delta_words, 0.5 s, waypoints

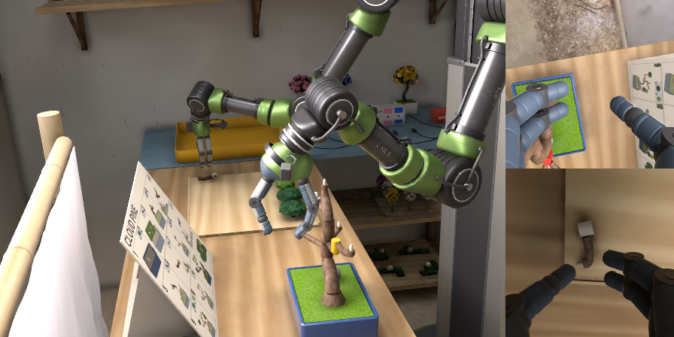R -198 657 1891, 0 100 -3, 26 -3 -96, 26, tips 0 -23 145, 12 21 147, -12 21 147. L 26 480 996, -10 98 -19, -98 -7 16, 40, tips 0 29 145, 12 -28 146, -12 -28 147. Base. Camera 734, -2 34 94, 100 6 0

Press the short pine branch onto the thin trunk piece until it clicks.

R right 1 down 13 tipaway 0 open 1i500500500m500500500 L left 1 down 1 open 1t500500500i500499500m500499500 B500500500
